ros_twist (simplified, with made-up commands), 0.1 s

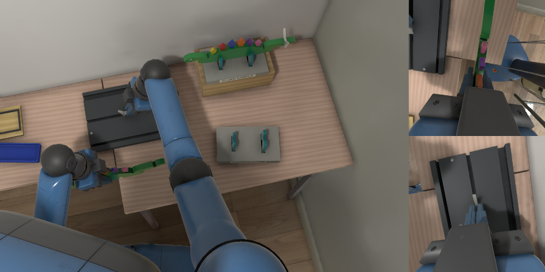R 583 74 39, -11 40 -91, 96 26 0, 5. L 361 115 102, 8 -28 -96, -96 -27 0, 19. Base. Camera 79 -159 1336, 32 1 -95, 5 -100 1

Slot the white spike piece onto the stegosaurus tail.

right_twist: {linear: {x: 0.001, y: -0.005, z: 0.083}, angular: {x: 0.00, y: -0.04, z: -0.09}}
right_gripper: {position: 0.000}
left_twist: {linear: {x: 0.000, y: 0.000, z: 0.000}, angular: {x: 0.00, y: 0.00, z: 0.00}}
left_gripper: {position: 0.000}
cmd_vel: {linear: {x: 0.000, y: 0.000}, angular: {z: 0.00}}
